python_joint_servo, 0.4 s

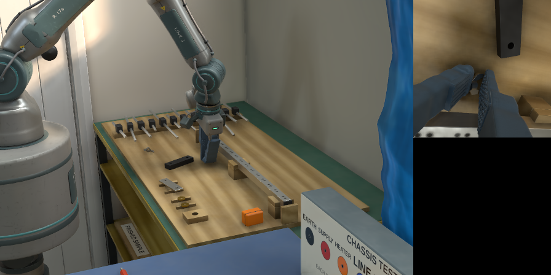R joints 7 43 110 24 32 -33, 535 -5 26, -2 22 -98, -10 97 22, 13. Torso joints 147. Base. Camera 177 -1748 707, 19 92 -33, 97 -22 -5
arm.servo_j([0.114, 0.745, 1.921, 0.414, 0.557, -0.582])
arm.gripper.move(0.013)
torso.move(0.147)
base.move(0.000, 0.000, 0.000)

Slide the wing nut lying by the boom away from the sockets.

arm.servo_j([0.069, 0.748, 1.929, 0.405, 0.573, -0.651])
arm.gripper.move(0.012)
